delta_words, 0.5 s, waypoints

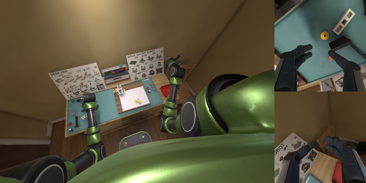R 325 544 612, 52 45 73, 75 17 -64, 24, tips 0 -21 146, 12 20 147, -12 20 146. L -401 798 293, 1 100 0, -96 1 27, 42, tips 0 30 146, 12 -29 147, -12 -29 147. Base. Camera 891, 0 87 50, 100 0 0

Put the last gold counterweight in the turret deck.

R right 0 close 1t500500500i500500500m500500501 L left 24 down 36 near 27 ccw 5 tipleft 1 open 1t500500500i500500500m500501500 B500500500
